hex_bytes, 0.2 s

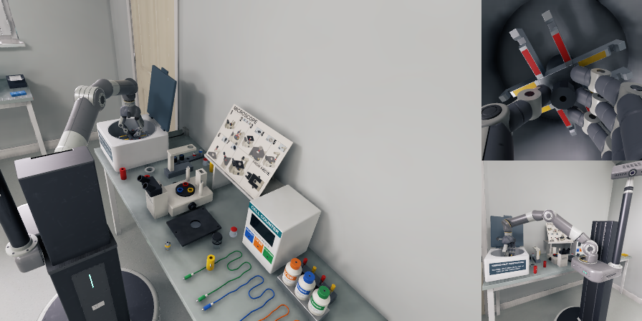R -550 905 1538, 0 100 0, 99 0 16, 29, tips 0 -25 176, 30 19 177, 0 27 178, -30 20 177. Base. Camera 1844, 7 56 83, 99 -12 0

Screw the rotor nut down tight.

8057FB80080D7FACF2E8C80081A7F28008008008007F48008007E5801800800800
